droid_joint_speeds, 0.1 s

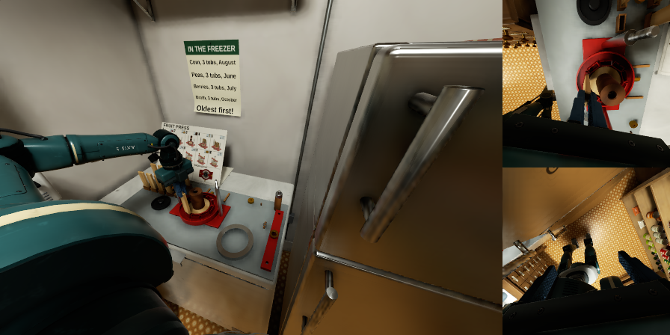R joints 150 45 -98 108 -38 108 -106, 282 -176 516, 0 1 -100, -9 -100 -1, 110. L joints 28 97 -41 101 -87 76 -85, 345 526 163, 0 0 -100, 100 -2 0, 8. Torso joints 488. Base. Head 34 34. Camera 103 50 586, 69 47 -55, 56 -83 0

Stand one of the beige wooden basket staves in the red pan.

[0.00, 0.00, 0.00, 0.00, 0.00, 0.00, 0.00, 0.00, -0.03, -0.03, -0.03, 0.00, -0.04, -0.07, 0.02, 1.00, 0.000, 0.000, 0.000, 0.00, 0.00, 0.00]
